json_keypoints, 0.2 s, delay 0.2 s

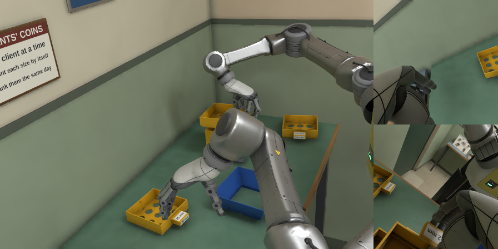R 470 -407 177, -1 0 -100, -94 34 1, 32, tips 14 23 134, 26 72 135, 7 72 135, -11 47 60. L 580 215 240, 0 0 -100, -100 0 0, 104, tips 9 10 133, 25 -112 135, 6 -113 135, -11 -113 131. Base. Camera 438 927 807, 17 -88 -44, -98 -14 -10
{"right": {"points": [471.5, -407.9, 297.1, 495.2, -416.2, 176.8, 445.8, -398.4, 177.4], "thumb": [14.1, 23.2, 134.1], "index": [25.6, 71.6, 135.1], "middle": [6.8, 72.0, 134.9], "ring": [-10.9, 47.1, 60.0]}, "left": {"points": [580.7, 214.8, 360.1, 518.6, 215.0, 240.2, 642.3, 215.0, 240.0], "thumb": [8.8, 9.9, 133.1], "index": [24.9, -112.5, 134.8], "middle": [6.5, -112.6, 135.3], "ring": [-11.4, -113.3, 131.3]}, "base": [0.0, 0.0, 0.000]}

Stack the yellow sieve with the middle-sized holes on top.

{"right": {"points": [450.2, -425.2, 280.4, 478.0, -429.2, 162.2, 442.6, -416.4, 159.4], "thumb": [17.1, 66.2, 117.1], "index": [22.7, 49.8, 127.4], "middle": [5.7, 51.0, 126.0], "ring": [-10.9, 47.2, 60.0]}, "left": {"points": [580.6, 214.8, 360.4, 518.5, 214.9, 240.5, 642.2, 214.9, 240.2]}, "base": [0.1, 0.0, 0.000]}
